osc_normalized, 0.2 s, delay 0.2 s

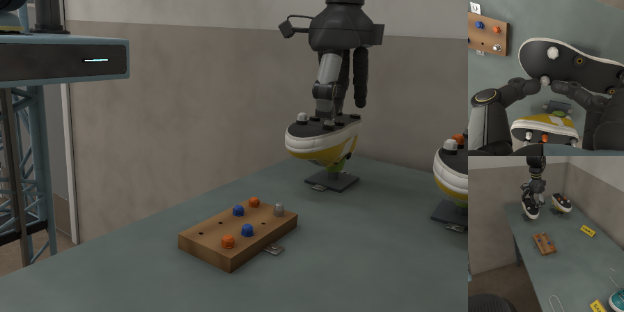R 593 298 958, 0 1 -100, -14 99 1, 15, tips 0 -21 158, 30 125 157, 0 18 160, -30 124 157. Camera 819 -349 1083, -52 80 -30, 83 55 6

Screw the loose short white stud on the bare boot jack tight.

[-0.001, -0.003, -0.005, -0.002, -0.002, 0.583, 0.80, 0.000, 0.000, 0.000, 0.000, 0.000, 0.000, 0.000, 0.000, 0.000, 0.000, 0.000, 0.000]
